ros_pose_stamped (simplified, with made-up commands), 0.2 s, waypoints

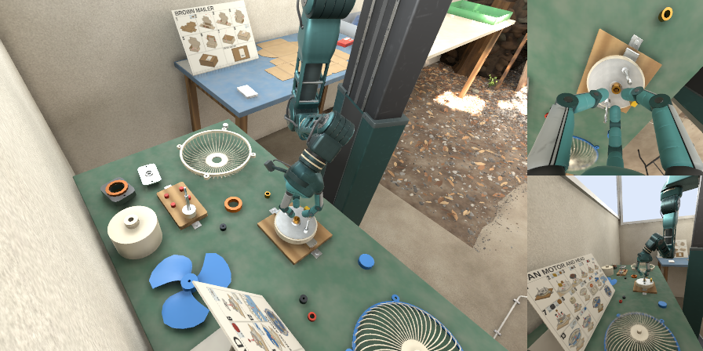R 165 225 880, 0 0 -100, -93 -36 0, 23, tips 0 -20 152, 17 10 152, -17 10 152. Base. Camera 403 676 1479, -21 -69 -69, -97 24 5
pose: {position: {x: 0.1649, y: 0.2245, z: 0.8800}, orientation: {x: -0.824, y: 0.566, z: 0.002, w: 0.000}}
gripper: {position: 0.0232}
thumb: {thumb_x: 0.0000, thumb_y: -0.0201, thumb_z: 0.1520}
index: {index_x: 0.0171, index_y: 0.0098, index_z: 0.1523}
middle: {middle_x: -0.0173, middle_y: 0.0100, middle_z: 0.1520}
base: {forward: 0.0000, left: 0.0000, turn_left: 0.000}

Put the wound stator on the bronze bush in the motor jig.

pose: {position: {x: 0.1733, y: 0.2196, z: 0.8984}, orientation: {x: -0.814, y: 0.580, z: 0.002, w: 0.000}}
gripper: {position: 0.0350}
thumb: {thumb_x: 0.0000, thumb_y: -0.0281, thumb_z: 0.1520}
index: {index_x: 0.0246, index_y: 0.0143, index_z: 0.1523}
middle: {middle_x: -0.0248, middle_y: 0.0145, middle_z: 0.1520}
